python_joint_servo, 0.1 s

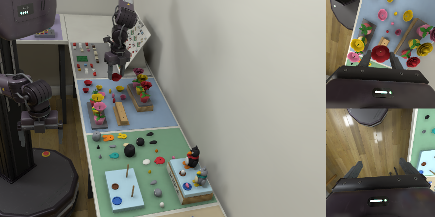R joints -10 2 -2 117 5 -107 42, 389 -224 174, 0 0 -100, 71 71 0, 110. L joints 78 72 -101 125 -73 -16 121, 333 274 201, 0 0 -100, 35 94 0, 53. Torso joints 877. Base. Camera 1048 -773 975, -32 74 -59, 85 49 16
right.servo_j([-0.176, 0.030, -0.033, 2.045, 0.089, -1.870, 0.738])
right.gripper.move(0.110)
left.servo_j([1.353, 1.249, -1.762, 2.187, -1.275, -0.285, 2.110])
left.gripper.move(0.053)
torso.move(0.877)
base.move(0.000, 0.000, 0.000)

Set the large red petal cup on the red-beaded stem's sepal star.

left.servo_j([1.321, 1.175, -1.768, 2.266, -1.290, -0.346, 2.181])
left.gripper.move(0.052)
